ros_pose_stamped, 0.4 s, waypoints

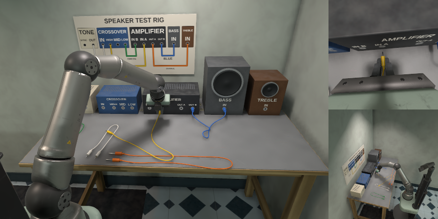R 623 -279 849, 47 -1 -88, -3 -100 0, 11. Base. Camera -379 -356 1431, 87 5 -49, 4 -100 -3
pose: {position: {x: 0.6232, y: -0.2794, z: 0.8490}, orientation: {x: 0.971, y: -0.013, z: 0.240, w: 0.003}}
gripper: {position: 0.0105}
base: {forward: 0.0000, left: 0.0000, turn_left: 0.000}

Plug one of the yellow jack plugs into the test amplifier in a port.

pose: {position: {x: 0.6266, y: -0.2791, z: 0.8488}, orientation: {x: 0.971, y: -0.012, z: 0.240, w: 0.002}}
gripper: {position: 0.0000}
base: {forward: 0.0000, left: 0.0004, turn_left: 0.000}
